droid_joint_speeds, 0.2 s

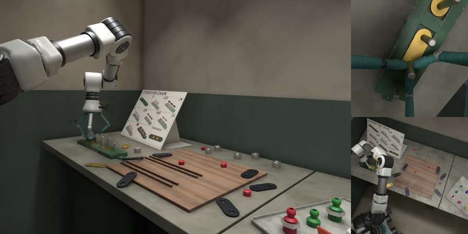R joints -49 141 31 82 -53 68 72, 597 -286 9, -9 0 -100, -60 80 5, 10, tips 0 -10 167, 10 6 168, -10 6 167. Torso joints 258. Base. Camera -528 -595 285, 99 -7 -13, -6 -100 2

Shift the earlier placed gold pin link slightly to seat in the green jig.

[0.00, 0.00, 0.00, 0.00, 0.00, 0.00, 0.00, 0.87, 0.000, -0.039, -0.001, 0.030, 0.018, -0.006, -0.034, 0.019, 0.000, 0.000, 0.000, 0.000, 0.00]
